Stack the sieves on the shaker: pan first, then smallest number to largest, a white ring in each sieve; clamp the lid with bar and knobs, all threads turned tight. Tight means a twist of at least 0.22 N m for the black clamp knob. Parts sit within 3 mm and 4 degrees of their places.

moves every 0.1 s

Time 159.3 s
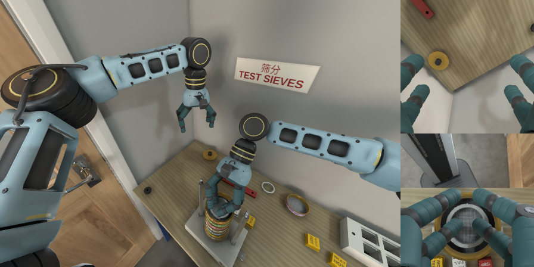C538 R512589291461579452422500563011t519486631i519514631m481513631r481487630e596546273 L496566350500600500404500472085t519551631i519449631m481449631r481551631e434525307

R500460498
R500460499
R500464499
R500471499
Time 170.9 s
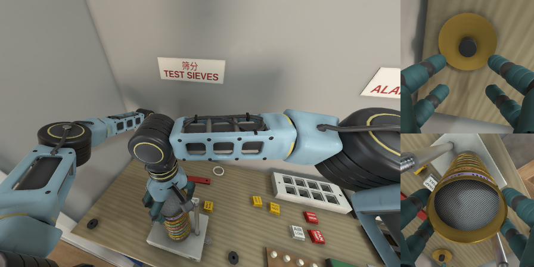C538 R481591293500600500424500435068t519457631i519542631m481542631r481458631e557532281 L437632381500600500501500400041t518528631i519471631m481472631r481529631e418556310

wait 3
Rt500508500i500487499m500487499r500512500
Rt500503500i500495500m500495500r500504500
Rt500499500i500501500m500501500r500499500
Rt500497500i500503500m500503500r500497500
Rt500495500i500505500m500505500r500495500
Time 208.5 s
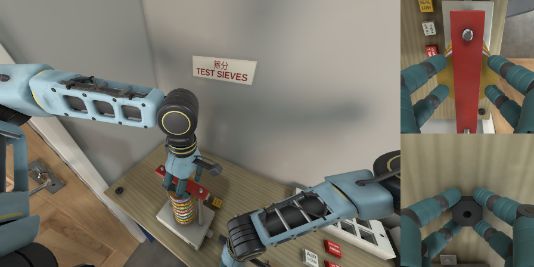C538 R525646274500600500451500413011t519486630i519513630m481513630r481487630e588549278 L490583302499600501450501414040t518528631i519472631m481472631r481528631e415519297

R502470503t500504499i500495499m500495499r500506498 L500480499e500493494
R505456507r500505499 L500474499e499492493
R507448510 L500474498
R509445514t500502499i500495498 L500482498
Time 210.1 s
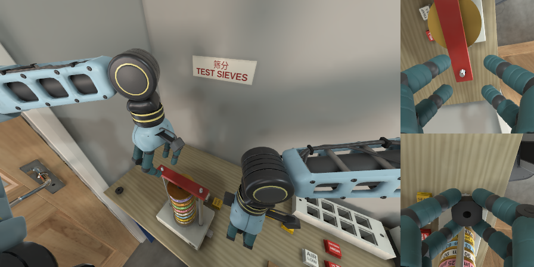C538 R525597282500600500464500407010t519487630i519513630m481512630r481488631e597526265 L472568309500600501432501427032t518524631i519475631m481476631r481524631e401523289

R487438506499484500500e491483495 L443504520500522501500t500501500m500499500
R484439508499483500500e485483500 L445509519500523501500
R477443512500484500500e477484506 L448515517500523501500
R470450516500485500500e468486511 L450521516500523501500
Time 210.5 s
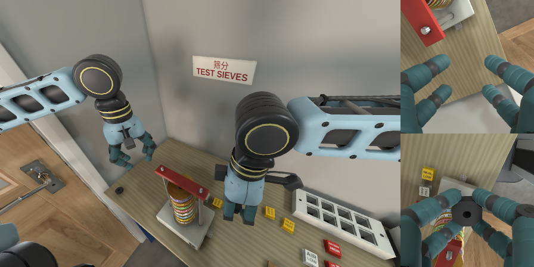C538 R518576286500600500483500401010t519487630i519513630m481512630r481488631e593520264 L452572316501600501414501449034t518525631i519475631m481475631r481525631e388537282

R463464519500486500500e461490516 L454527515500523502500
R460479521500488500500e458495518 L457531514500523502500
R463495520500490500500e461501518 L462535513501523501500
R470507517501493500500e468505515 L465538511501522501500
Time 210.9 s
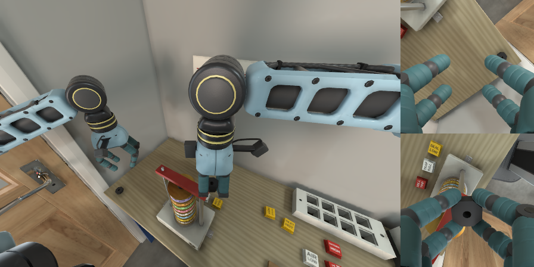C538 R505569294501600499498499400010t519487630i519513630m481512630r481488631e579517270 L437584321501600501403501475034t518525631i519475631m481475631r481525631e382549274

R480515511501496500500e479507512 L467540510500522501500
R488518506e488507508 L468541510500523501500
R495513502 L468543510500523501500
R499507500 L468544511501523501500
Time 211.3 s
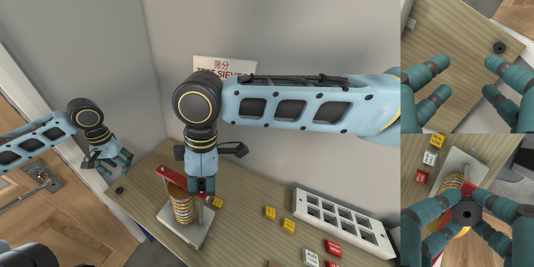C538 R500574296501600500500500400010t519487630i519513630m481512630r481488631e573519273 L426599325501600500400501502034t518525631i519475631m481475631r481525631e379558267

L466544511501523501500
Ri500496499r500506497 L465545511501523501500
L465547511501522501500
L466548511500522501500
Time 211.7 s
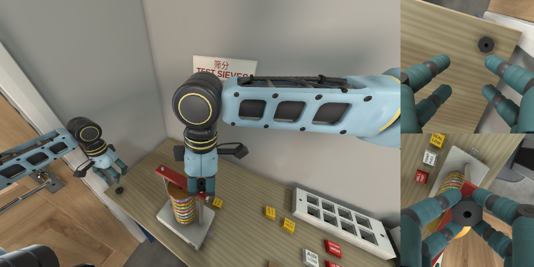C538 R500575296501600500500500400010t519487630i519513630m481512630r481488630e573519273 L413615330501600500404501530034t518525631i519475631m481475631r481525631e378562262

L472547509501520501500
L479545506501517501500
L488539503501514501500
L494532501501511501500
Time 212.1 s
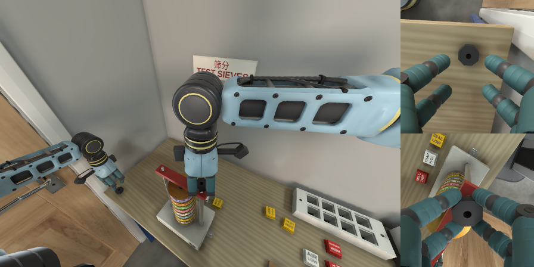C538 R500575296501600500500500400010t519487630i519513630m481512630r481488630e573519273 L406631332500600499413501549034t518525631i519475631m481475631r481525631e378562262

L498520499
L500509499501503500500e499495502
hold
hold
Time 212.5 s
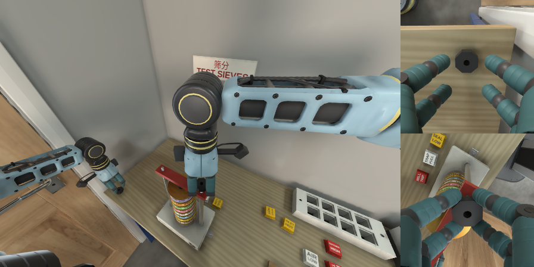C538 R500575296501600500500500400010t519487630i519513630m481512630r481488630e573519273 L406635332500600500415500552034t518525631i519475631m481475631r481525631e378560263

hold
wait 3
Rt500502500r500505498
L501498499
hold
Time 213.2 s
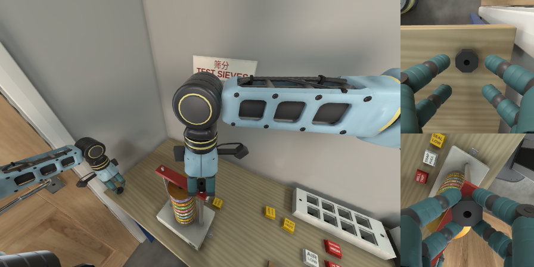C538 R500575296501600500500500400010t519487631i519513630m481512630r481488630e573519273 L406635332500600500415500552034t518525631i519475631m481475631r481525631e378560263

hold
L501499499
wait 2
R501500498 L501509499
R502502498 L501519499
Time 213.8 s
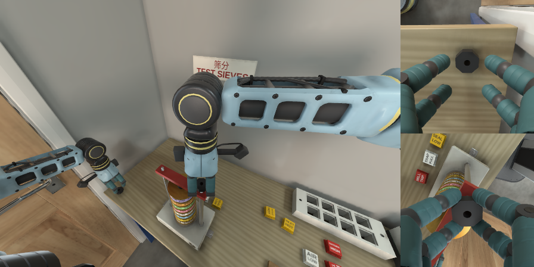C538 R500575296501600500500500400010t519487631i519513630m481512630r481488630e573519273 L406637333500600500415500552034t518525631i519475631m481475631r481525631e378560264

R502503498 L501524499
R501505499r500504499 L500523498
R501505499 L500518498
R501506498 L500514498
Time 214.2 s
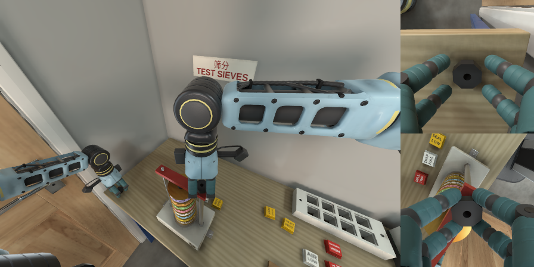C538 R501577296501600500500500400010t519487631i519513630m481512630r481488630e574520274 L406645332500600500415500552034t518525631i519475631m481475631r481525631e379560267

R501506498r500505498 L501508499
R501506498
R501504499
hold
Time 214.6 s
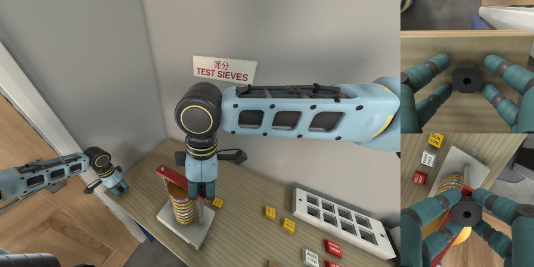C538 R501579296501600500500500400010t519487631i519513630m481512630r481488630e574521274 L406646332500600500415500552033t518525631i519475631m481475631r481525631e379560268

hold
R501501499500522500500t500504498i500493497m500492497r500508497e498494497 Li500500499r500500499
R501501499500544500500i500492497
R501501499500560500500t500505498m500491496r500508497e495484491
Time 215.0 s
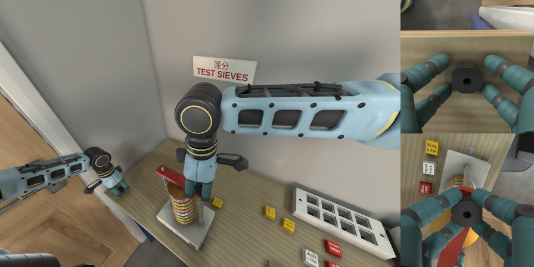C538 R501579296501600500468500405009t519487630i519512630m481512630r481488630e573519273 L406646332500600500415500552033t519525631i519475631m481475631r481525631e379560268

R501501499500564500500t499506498i500490496m500489495r500511496
R501500499500564500500t499507497i500489495m500487494r500512495e493482488
R501500499500564500500i500488495r500513495
R501500499500564500500e492482486
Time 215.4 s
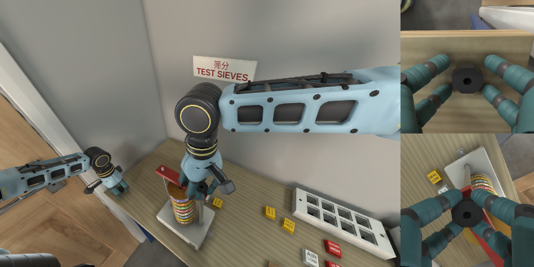C538 R501579296500600499410500456008t519488630i519511630m481511630r481489630e572513269 L406646332500600500415500552033t519525631i519475630m481475631r481525630e379559268

R501500499501564500500m500487494
R501500499501564500500t500508497i500488495m500486494r500513494e489481485 Li500500501r500500501
R501501499500564500500
R501501499500565500500e487482484
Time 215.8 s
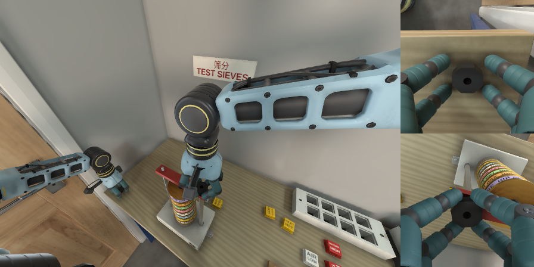C538 R501579296500600499406500534007t519488630i519511630m481511630r481489630e568507264 L406646332500600500415500552033t519525631i519475631m481475631r481525631e379560268

R501500499500564500500e491489489
R501500498500564500500e495494494
R501500498500564500500e498498498 Li500499500
R501500499500564500500e498498498
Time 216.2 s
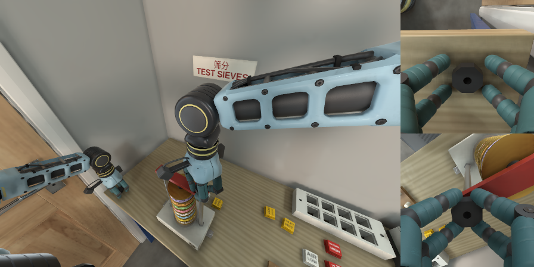C538 R501579296500600499459500591007t519488630i519511630m481511630r481489630e566504261 L406646332500600500415500552034t519525631i519475631m481475631r481525631e379560268

R501500499501564500500e499500500
R501501498501564500500e500501501
R501501499501565500500e499500500
R501500499500565500500t500507498i500489495m500487494r500512495e498499499
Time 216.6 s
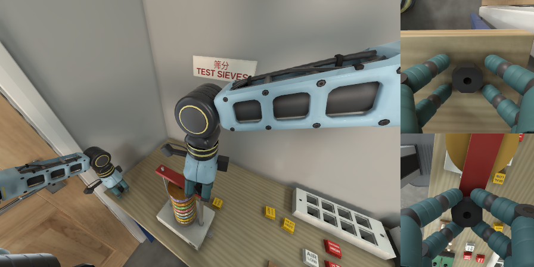C538 R501579296500600500536500593007t519488630i519511630m481511630r481489630e566503261 L406646332500600500415500552034t519525631i519475631m481475631r481525631e379560268

R500500499500564500500e498500500
R500501499500564500500e500502503 Lr500501499
R500501499500564500500
R501501499500564500500t499505498i500490496m500489495r500511495
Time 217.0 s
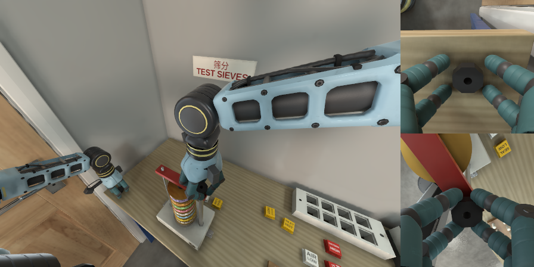C538 R501579296500600500592500539007t519488630i519511630m481511630r481489630e565503261 L406646332500600500415500552034t519525631i519475631m481475631r481525631e379560268

R501501499501561500500i500491497m500490496r500510496
R501501499501542499500t499504498i500492497r500509496 Lr500500501
R501500499500521500500
R501500499500506500500
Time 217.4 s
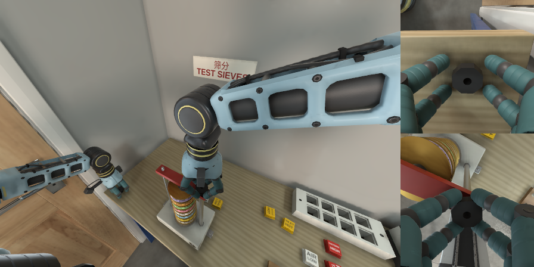C538 R501579296500600500600500493008t519487630i519511630m481512630r481489630e562500257 L406646333500600500415500552034t519525631i519475631m481475631r481526631e379559268

Rt500507498i500490496m500488495r500511495
Rt500508497i500488495m500487494r500513494 Lr500499500
Rt500506498i500491496m500489496r500510496
R501499499500496500500t500502500i500497499m500496499r500503499
R501498499500489500500t500498500i500501500m500501500r500499500
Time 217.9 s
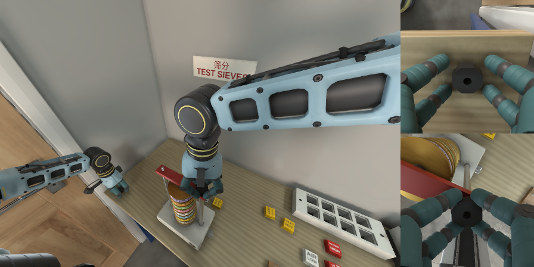C538 R501579296500600500600500494008t519487630i519511630m481512630r481488630e563500257 L406646333500600500415500552034t519525631i519475631m481475631r481526631e379560268

R500498499500471500500t500496500i500503500m500503500r500497500e506506507
R501498499500452500500t500494500i500505500m500505500r500495500
R501498499500440500500t500493500i500507500m500508500r500493500 Li500501500
R501499499500436500500t500495501i500507500m500507501r500492500e514517518
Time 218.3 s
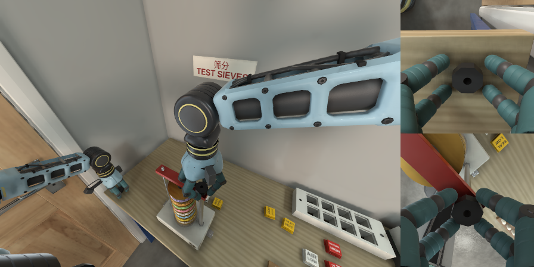C538 R501578296500600500591500542020t519482630i519517630m481516630r481483630e566503261 L406646332500600500415500552034t519525631i519475631m481475631r481525631e379560268

R501500499500436500500r500495501 Lr500499500
R500500498500436500500i500502501r500498501e510518516
R500500499500435500500
R501500499500435500500e508519515
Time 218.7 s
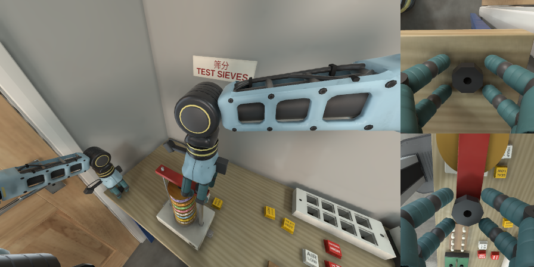C538 R501578296500600500532500595027t519479631i519522631m481521631r481478631e570510267 L406646332500600500415500552034t519525631i519475631m481475631r481525631e379560268

R501500499500435500500
R501500498499436500500e506518513
R501500499499436500500
R501500499499436500500e504517511 Li500499500
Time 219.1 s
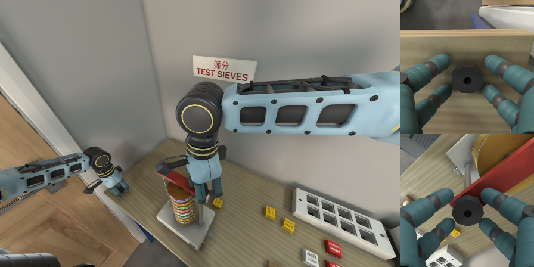C538 R501578296500600500454500589027t519479631i519522631m481521631r481478632e573517271 L406646332500600500415500552033t519525631i519475631m481475631r481525631e379560268

R500500499500435500500
R500499499500435500500
R501500499500435500500e500517510
R501500499500436500500
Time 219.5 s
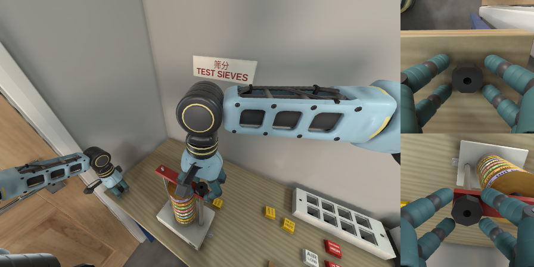C538 R501578296500600499404500528027t519479631i519521631m481521631r481478632e574523275 L406646332500600500415500552034t519525631i519475631m481475631r481525631e379560268

R501500498500436500500e500514507
R500500498500435500500
R501500498500435500500
R501500499500435500500e499514507
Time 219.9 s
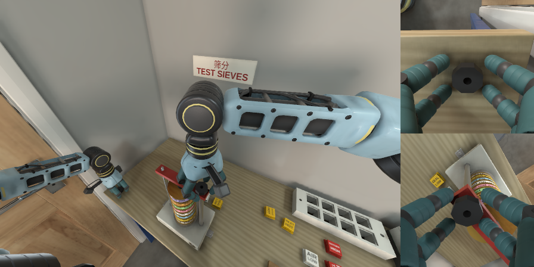C538 R501578296500600499413500451027t519479631i519521631m481521631r481478632e575529278 L406646332500600500415500552034t519525631i519475631m481475631r481525631e379560268

R501499499500435500500
R500500499500435500500
R500500498500436500500e498512505
R500500498500436500500
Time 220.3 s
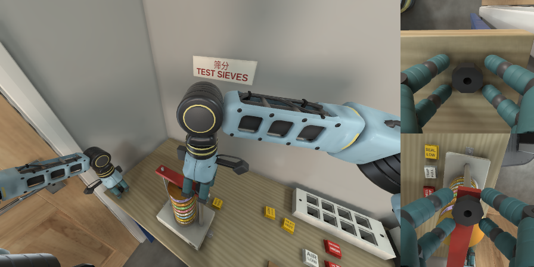C538 R501578296500600499475500403027t519479631i519521631m481521631r481478632e575534280 L406646332500600500415500552034t519525631i519475631m481475631r481525631e379560268

R501500498500435500500
R501499499500435500500e498512504 Li500501500
R501500499500435500500
R501500499501439500500e499507502
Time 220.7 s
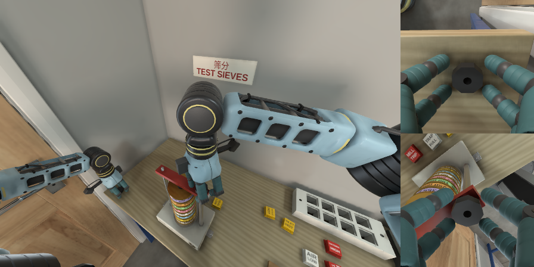C538 R501578296501600500553499415027t519479631i519521631m481521631r481478632e574538281 L406646332500600500415500552034t519525631i519475631m481475631r481525631e379560268

R501500498500458500500
R501499498500479500500
hold
hold
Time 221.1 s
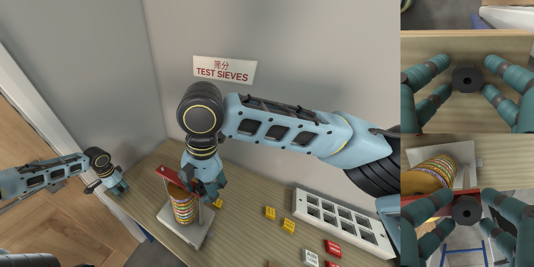C538 R501578296501600500581499441027t519479631i519521631m481521631r481478632e574539282 L406646332500600500415500552033t519525631i519475631m481475631r481525631e379560268

Li500499500
Rt500505500i500494500m500495500r500506500
hold
Rt500505500i500494500r500506500
Rt500505500i500495500m500495500r500505500
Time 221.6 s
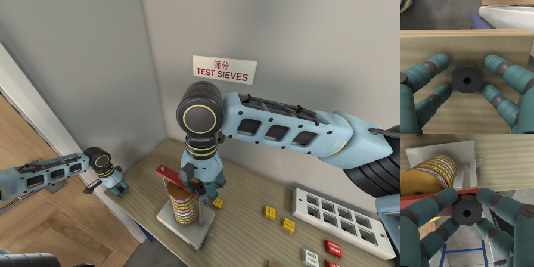C538 R501578296501600500580499441017t519483631i519516631m481517631r481484632e574539282 L406646332500600500415500552034t519525631i519475631m481475631r481525631e379560268

Rt500506498i500491497m500492498r500510497
Rt500512495i500481492m500482493r500519492
R501500499500504500500t500507497i500487494m500489495r500514494 Lr500501500
R501500499501522500500t500504498i500490496m500493497r500510495
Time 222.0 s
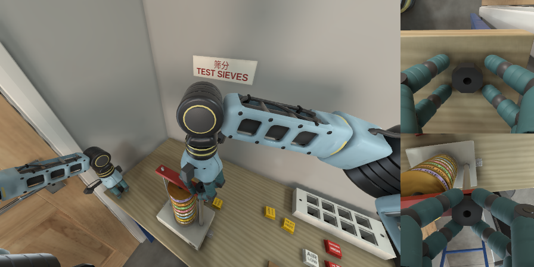C538 R501578296501600500580499440007t519489630i519512630m481511630r481488631e574539282 L406646332500600500415500552034t519525631i519475631m481475631r481525631e379560268

R501499499501543500500t499503499i500492497m500495498r500508496
R501499499501558500500r500508497e500490497 Li500501500
R501499499500564500500i500491496m500493497r500509496
R501499499500565500500t500505498m500492497r500510496
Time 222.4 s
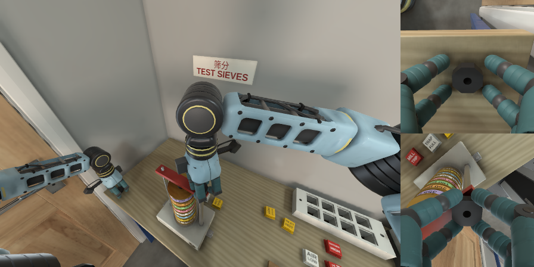C538 R501578296501600500530500405008t519488630i519512630m481512630r481488630e574536281 L406646332500600500415500552034t518525631i519475631m481475631r481525631e379560268

R501499499500565500500e500487496
R501499499500565500500
R501499499500565500500
R501499499500565500500e500486494 Li500499500
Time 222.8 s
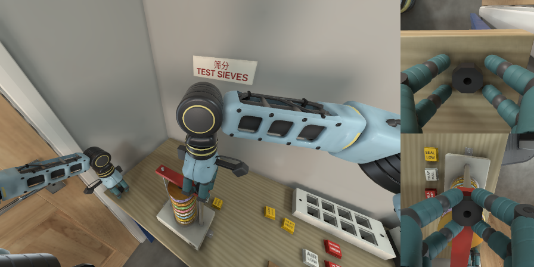C538 R501579296501600499452500412008t519488630i519512630m481512630r481488630e575532280 L406646332500600500415500552033t518525631i519475631m481475631r481525631e379559268

R501499499501564500500i500490496
R501499499501565500500
R501499499500565500500e499485494
R501499499500565500500
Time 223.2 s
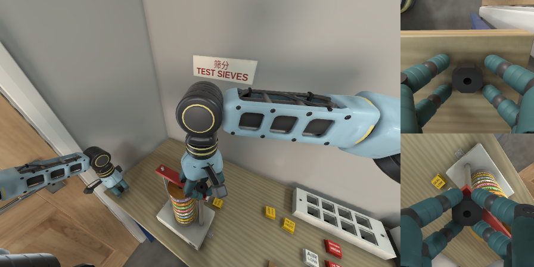C538 R501578296500600499403500474007t519488630i519512630m481512630r481488630e575527277 L406646332500600500415500552034t519525631i519475631m481475631r481525631e379560268

R501499499500565500500
R501500499501564500500e498484491
R501499498501564500500
R501499498500565500500e497482489
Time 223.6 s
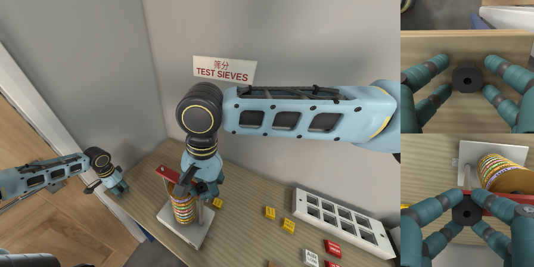C538 R501578296500600500414500551007t519488630i519512630m481511630r481488630e574521274 L406646332500600500415500552034t518525631i519475631m481475631r481525631e379560268

R501499499500565501500
R501499499500565500500e495482489 Li500501500
R501499498501565500500
R501499498501565500500e492481487
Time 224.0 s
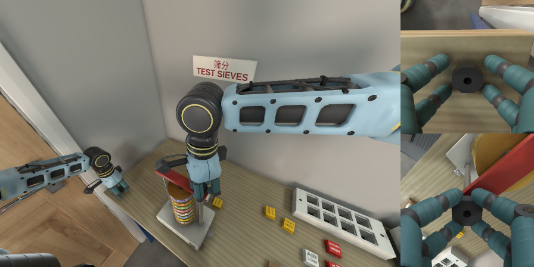C538 R501578296500600500478500598007t519488630i519512630m481511630r481488630e573515270 L406646332500600500415500552034t518525631i519475631m481475631r481525631e379560268

R501499498501564500500
R501499499500564500500e490481486
R501500499500565500500
R501499498500565500500e487481484 Lr500500501
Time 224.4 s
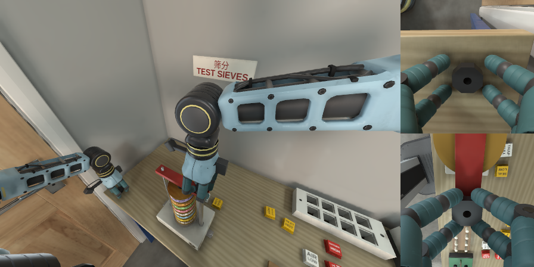C538 R501579296500600500555500584007t519488630i519512630m481511630r481488630e570508265 L406646332500600500415500552033t518525631i519475631m481475631r481525631e379560268

R501499498501565500500
R501500499501564500500e484482482
R501500499500561500500
R500499499500542500500
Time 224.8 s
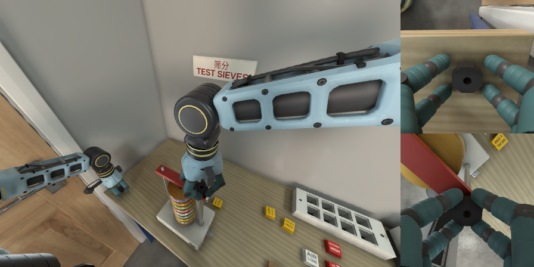C538 R501579296500600500598500520007t519488630i519512630m481511630r481488630e565502259 L406646332500600500415500552033t519525631i519475631m481475631r481525632e379560268

R501499499500521500500
hold
hold
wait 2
Lr500500499
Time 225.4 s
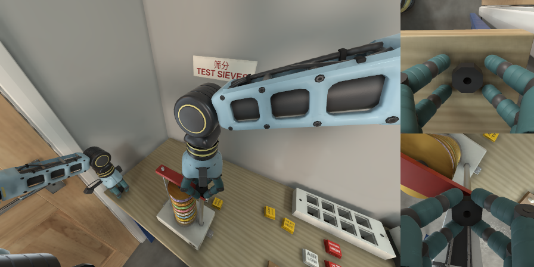C538 R501579296500600500600500501007t519488630i519512630m481511630r481488630e564501258 L406646333500600500415500552033t518525631i519475631m481475631r481525631e379560268

hold
hold
R501499499500496500500t500502499i500495498m500496498r500505498 Li500499500
R501499499500489500500t500499500i500501500m500501500r500501500
R501499499500471500500t500498500i500502500m500502500r500498500e506507508
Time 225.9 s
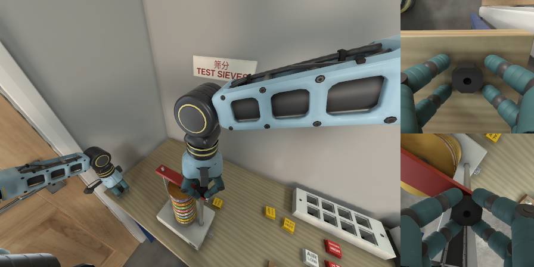C538 R501579296500600500599500510010t519487630i519513631m481512630r481487631e564501258 L406646332500600500415500552034t518525631i519475631m481475631r481525631e379559268

R501499499500453500500t500496500i500504500m500504500r500496500
R501500499500441500500t500493501i500507500m500507501r500493500e512516516
R501500499500437500500t499491501i500507500m500508501r500493500
R501500499500436500500t499494501m500507501r500495500e512518516
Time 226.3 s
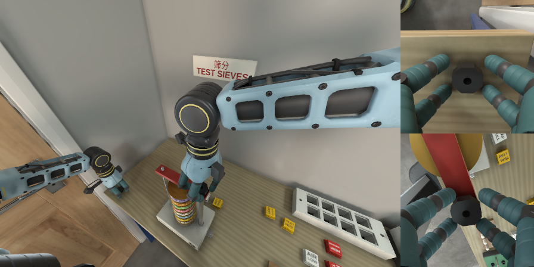C538 R501578296500600500569500573024t519480631i519520631m481519631r481480631e568506263 L406646332500600500415500552034t518525631i519475631m481475631r481525631e379559268

R501500499500436501500t500498500i500502500r500498500
R501500499500436501500m500502500e509518515
R501500499500436500500
R500500498500436500500
